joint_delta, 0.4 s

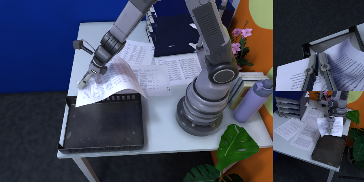R joints 5 24 124 116 14 68, 473 3 281, 62 17 -77, -1 -98 -22, 2. Camera 305 468 857, -3 -59 -81, -100 5 0

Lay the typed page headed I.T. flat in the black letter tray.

R472495509577484460499
